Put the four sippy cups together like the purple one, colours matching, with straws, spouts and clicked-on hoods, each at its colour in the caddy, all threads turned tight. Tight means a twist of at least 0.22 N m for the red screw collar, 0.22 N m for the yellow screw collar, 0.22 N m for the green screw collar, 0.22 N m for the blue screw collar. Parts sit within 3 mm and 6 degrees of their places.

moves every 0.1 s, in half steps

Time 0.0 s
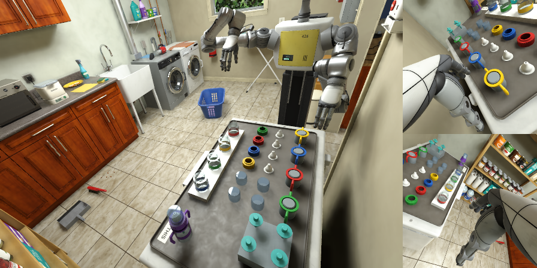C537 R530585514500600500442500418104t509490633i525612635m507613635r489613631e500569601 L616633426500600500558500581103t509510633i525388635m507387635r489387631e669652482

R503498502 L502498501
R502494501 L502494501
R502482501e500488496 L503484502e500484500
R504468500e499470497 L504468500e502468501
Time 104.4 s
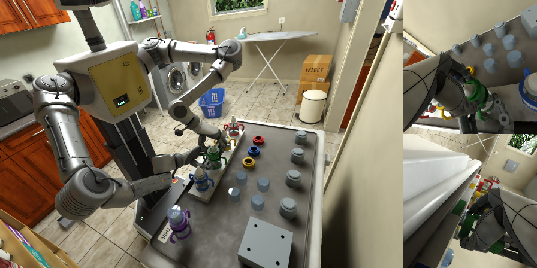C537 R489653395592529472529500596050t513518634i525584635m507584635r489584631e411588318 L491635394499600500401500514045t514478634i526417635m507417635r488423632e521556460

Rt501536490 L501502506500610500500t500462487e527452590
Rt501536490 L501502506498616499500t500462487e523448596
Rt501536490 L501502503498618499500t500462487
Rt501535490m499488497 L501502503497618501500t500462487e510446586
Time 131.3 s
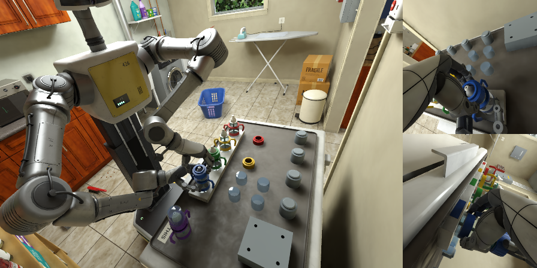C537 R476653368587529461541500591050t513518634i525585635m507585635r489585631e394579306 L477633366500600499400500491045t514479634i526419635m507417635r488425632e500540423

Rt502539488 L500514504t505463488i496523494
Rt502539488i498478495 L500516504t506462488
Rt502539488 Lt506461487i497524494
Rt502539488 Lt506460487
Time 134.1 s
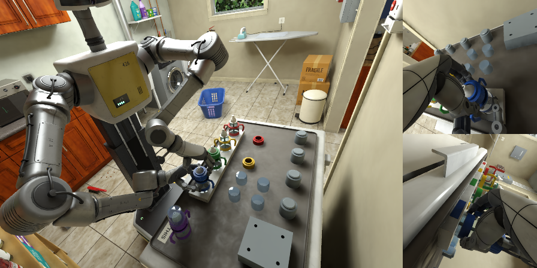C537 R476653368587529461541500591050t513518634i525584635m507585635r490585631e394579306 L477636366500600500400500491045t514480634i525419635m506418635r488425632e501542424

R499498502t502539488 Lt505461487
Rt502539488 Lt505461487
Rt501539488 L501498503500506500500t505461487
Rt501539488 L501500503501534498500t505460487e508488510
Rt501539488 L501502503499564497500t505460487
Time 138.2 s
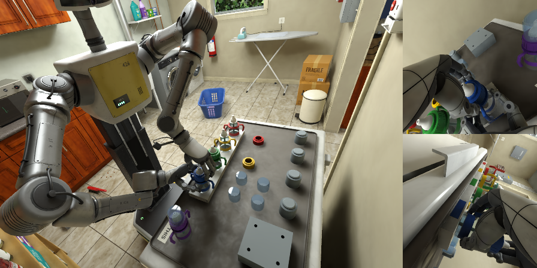C537 R476653367587529461541500591050t513518634i525584636m507585635r489585631e394579306 L477637366500600500416500554050t513483634i525416636m507416635r488423632e492519420

Rt500536490 Lt499507500i500494500m500494500r500492500
Rt500536490 Lt499509500i500491500m500491500r500486500
Rt500536490 Lm500492500r500487500
Rt500536490 Lt500503500i499497500m500496500
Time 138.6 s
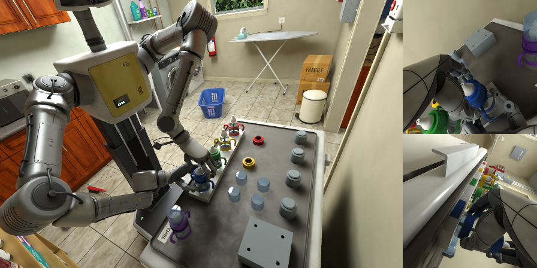C537 R476653368587529461541500591050t513518634i525584636m507585635r489585631e394579306 L477637367500600500416500554067t512491634i525408636m507407635r488410632e492519420

Rt500536490 L498498503500492500500i499500500m500501500
Rt500536490 L500498504500462500500t500499500
Rt499536490 L501498503500428500500
Rt499536490 L501500503500402500500
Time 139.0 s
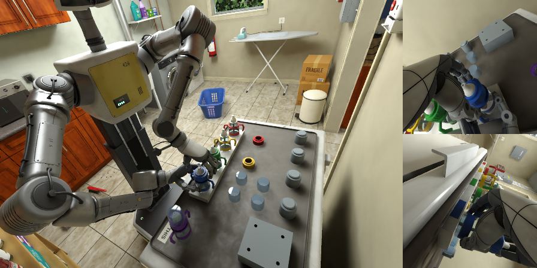C537 R476653368587529461541500591050t513518634i525584636m507585635r489585631e394579306 L477637367500600499402500521066t512490634i525407636m507408635r488407632e490522417

Rt499536490 L500500504500390500500
Rt499536490 L500498504502384501500
Rt499536490 L500498504502384501500
Rt499536490 L501500506500384500500
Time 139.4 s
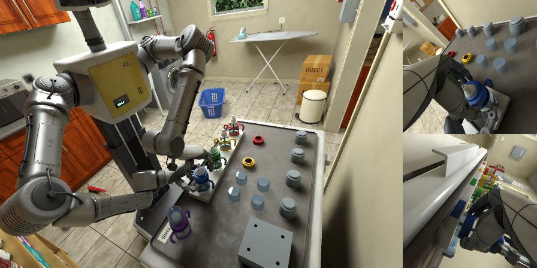C537 R476653368587529461541500591050t513518634i525584636m507585635r489585631e394579306 L477637367500600500413500451066t512490634i525407636m507408635r488407632e488534413

Rt499536490 L499500506500384500500
Rt499536490 L499498506500384500500
Rt499536490 L499498506499384502500
Rt499536490 L499500506499384502500
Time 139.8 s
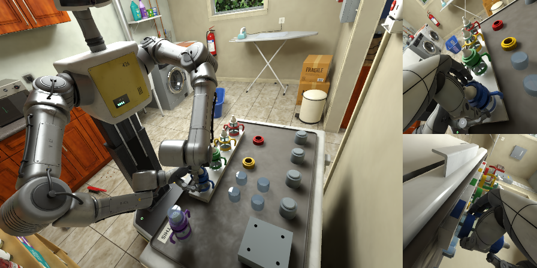C537 R476653368587529461541500591050t513518634i525584636m507585635r489585631e394579306 L477636367500600499491499400066t512490634i525407636m507408635r488407632e490547413

Rt499536490 L500500504499386502500
Rt499536490 L500498504499386502500
Rt499536490 L500498504499384502500
Rt499536490 L500500504500384500500e558524566
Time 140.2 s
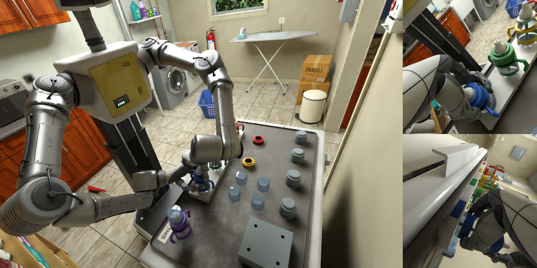C537 R476653368587529461541500591050t513518634i525584636m507585635r489585631e394579306 L477637368500600500568500427066t512490634i525407636m507408635r488407632e499556422

Rt499536490 L498500503499384502500
Rt499536490 L498498503499384502500
Rt499536490 L498498503497384501500
Rt498536490 L498496503497382501500
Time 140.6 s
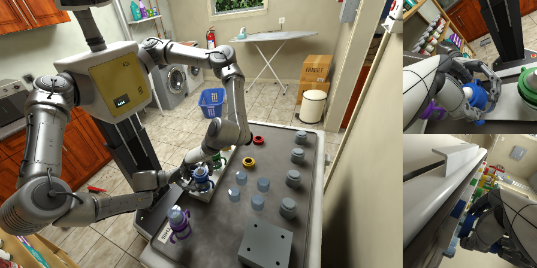C537 R476653368587529461541500591050t513518634i525584636m507585635r489585631e394579306 L476637368501600501600499491066t512490634i525407636m507408635r488407632e512557440

Rt498536490 L498496503496382502500
Rt498536490 L499498502496384502500
Rt498536490 L497496501497386501500
Rt498536490 L496496500497392501500e499380494
